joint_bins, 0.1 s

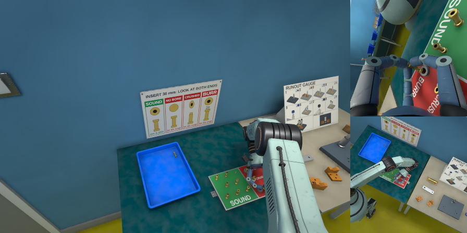R joints 33 69 60 -12 109 -14, 287 -280 53, -88 29 -39, 37 -11 -92, 8, tips 0 -11 130, 12 5 132, -11 5 132. Torso joints 271. Base. Camera 55 184 732, 74 -24 -63, -31 -95 0

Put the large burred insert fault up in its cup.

128 128 128 128 128 128 0 128 128 128 128 128 128 128 128 128 128 128 128 128
